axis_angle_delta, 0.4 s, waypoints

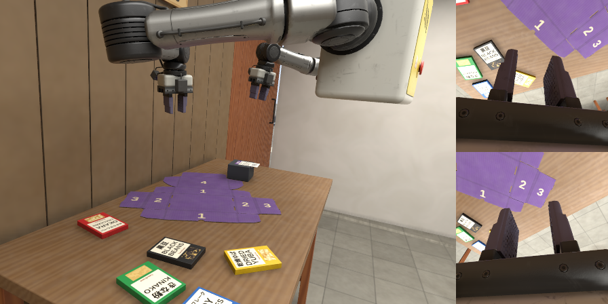R 447 -241 410, 12 5 -99, -33 -94 -9, 38. L 522 145 356, 4 -10 -99, -29 -95 9, 34. Base. Camera -136 803 424, 55 -81 -21, -82 -57 8

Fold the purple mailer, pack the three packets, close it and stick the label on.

right position: 1.6 3.5 -4.1; rotation: 0.20 -0.36 -0.91 9.8; gripper: 0.0
left position: 4.5 2.5 -2.8; rotation: -0.33 -0.22 -0.92 10.9; gripper: 0.0
base: 0.0 0.0 0.0
